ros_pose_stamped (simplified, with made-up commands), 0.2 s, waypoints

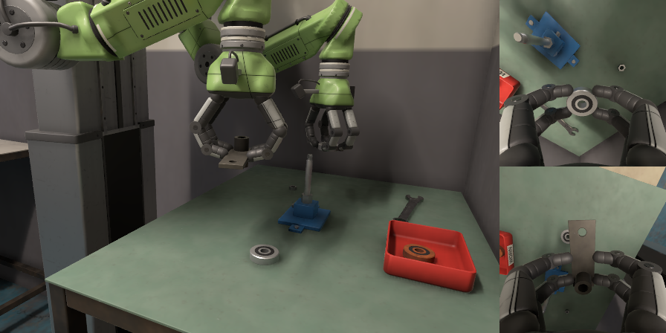R 246 -178 147, 0 0 -100, -99 -10 0, 25, tips 17 -20 130, 18 21 129, -18 21 129, -18 -20 130. L 367 92 120, 1 0 -100, -52 85 0, 24, tips 18 20 130, 18 -21 130, -18 -23 131, -18 22 130. Base. Camera 373 -645 260, -22 94 -25, 97 24 3
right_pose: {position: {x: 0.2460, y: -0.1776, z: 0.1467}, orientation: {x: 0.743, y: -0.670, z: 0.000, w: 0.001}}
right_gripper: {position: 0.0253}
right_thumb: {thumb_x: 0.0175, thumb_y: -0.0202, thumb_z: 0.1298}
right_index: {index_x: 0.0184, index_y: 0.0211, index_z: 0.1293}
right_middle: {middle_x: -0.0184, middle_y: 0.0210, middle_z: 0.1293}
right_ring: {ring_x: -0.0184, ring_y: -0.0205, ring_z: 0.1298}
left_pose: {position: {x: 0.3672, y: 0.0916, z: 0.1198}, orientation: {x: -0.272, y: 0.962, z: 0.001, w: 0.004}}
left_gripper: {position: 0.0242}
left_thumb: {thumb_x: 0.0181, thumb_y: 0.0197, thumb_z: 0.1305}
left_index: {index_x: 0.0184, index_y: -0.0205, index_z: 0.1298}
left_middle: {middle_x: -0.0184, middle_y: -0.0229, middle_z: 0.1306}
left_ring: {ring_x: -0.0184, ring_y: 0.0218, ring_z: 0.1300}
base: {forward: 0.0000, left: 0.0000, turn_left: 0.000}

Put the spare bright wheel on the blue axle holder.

right_pose: {position: {x: 0.2458, y: -0.1776, z: 0.1473}, orientation: {x: 0.743, y: -0.670, z: 0.000, w: 0.001}}
right_gripper: {position: 0.0101}
right_thumb: {thumb_x: 0.0184, thumb_y: -0.0056, thumb_z: 0.1218}
right_index: {index_x: 0.0194, index_y: -0.0009, index_z: 0.1164}
right_middle: {middle_x: -0.0174, middle_y: -0.0010, middle_z: 0.1164}
right_ring: {ring_x: -0.0174, ring_y: 0.0025, ring_z: 0.1168}
left_pose: {position: {x: 0.3530, y: 0.0429, z: 0.1395}, orientation: {x: -0.234, y: 0.972, z: 0.001, w: -0.001}}
left_gripper: {position: 0.0097}
left_thumb: {thumb_x: 0.0181, thumb_y: 0.0107, thumb_z: 0.1247}
left_index: {index_x: 0.0184, index_y: -0.0085, index_z: 0.1239}
left_middle: {middle_x: -0.0184, middle_y: -0.0078, middle_z: 0.1226}
left_ring: {ring_x: -0.0184, ring_y: 0.0078, ring_z: 0.1231}
base: {forward: 0.0001, left: 0.0000, turn_left: 0.000}
